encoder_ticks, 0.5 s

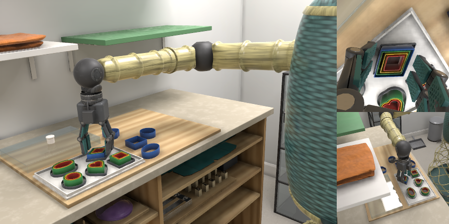R joints 86 16 93 92 -94 -92 -36, 730 125 53, 0 0 -100, -93 -38 0, 63. Torso joints 557. Camera 47 834 469, 49 -82 -31, -86 -50 -4
3024,2233,3108,3099,981,999,1637,63,557

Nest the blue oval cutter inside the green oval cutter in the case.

3031,2293,3125,3214,995,980,1765,63,557
